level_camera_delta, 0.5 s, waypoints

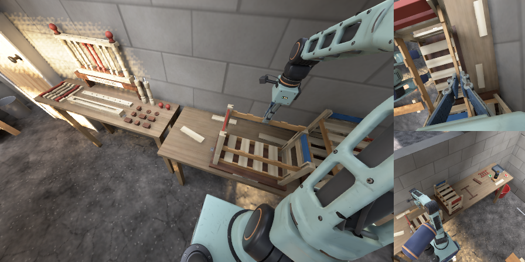R 321 445 412, 0 100 -1, 33 0 94, 7. Base. Camera 714, 0 80 61, 100 0 0

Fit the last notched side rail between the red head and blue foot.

R500538500500500500493 B500500500
